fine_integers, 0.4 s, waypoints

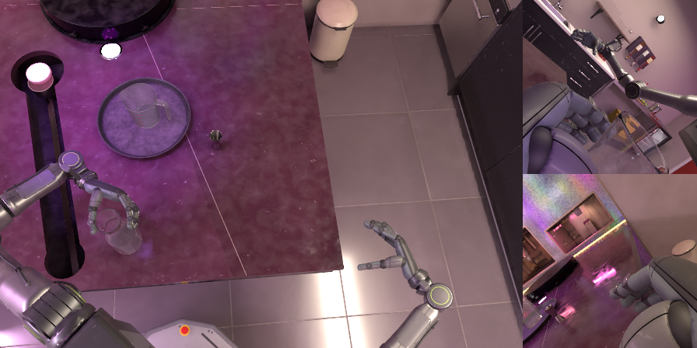R 748 -188 182, -42 85 -31, 89 45 5, 114, tips 18 -13 147, 25 124 148, 5 124 150, -15 126 145, -34 123 122. L 290 427 203, -64 -76 -9, -76 65 -1, 88, tips 18 -2 148, 25 -109 149, 5 -108 149, -15 -114 145, -33 -118 125. Camera 271 -93 1479, 32 21 -92, 64 -76 5
74815,-18784,18232,-9999,-16939,-7830,11420,1797,-1318,14683,2498,12437,14832,479,12398,14958,-1484,12555,14476,-3354,12346,12207,29034,42670,20286,7082,-15447,6626,8844,1820,-234,14793,2521,-10866,14947,472,-10850,14928,-1517,-11359,14467,-3296,-11785,12476

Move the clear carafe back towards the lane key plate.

74810,-18804,18239,-9996,-16937,-7832,11420,1848,-1286,14698,2542,12457,14817,484,12419,14956,-1479,12567,14474,-3360,12366,12234,32424,46649,22134,7119,-15372,6570,8839,1827,-236,14794,2514,-10822,14943,480,-10806,14927,-1517,-10953,14466,-3291,-11489,12648
